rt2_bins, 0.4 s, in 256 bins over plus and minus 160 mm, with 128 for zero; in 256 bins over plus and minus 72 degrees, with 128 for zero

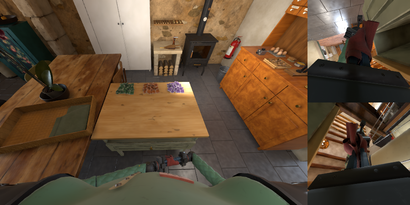R 328 -175 591, -24 90 35, -75 6 -66, 12. L 320 -139 612, 30 -88 -38, 86 8 50, 9. Base. Head 0 50. Camera 132 -2 1608, 64 0 -77, 0 -100 0

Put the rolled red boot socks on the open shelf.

0 128 128 128 128 128 128 241 125 138 132 124 140 133 228 128 128 128 128 128
